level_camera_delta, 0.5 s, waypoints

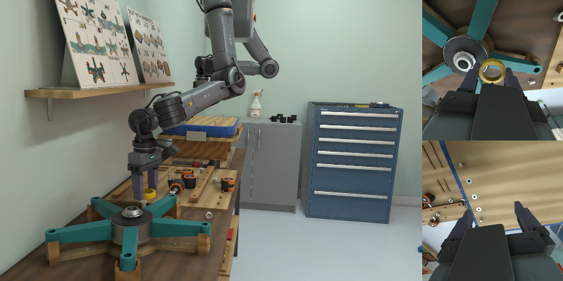R -44 162 1836, 0 100 0, 15 0 99, 94. L -179 344 958, 1 100 1, 46 -1 89, 56. Base. Camera 474, 1 19 98, 100 -3 0

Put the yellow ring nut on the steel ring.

R500500500 L474500438498462500490 B500500500
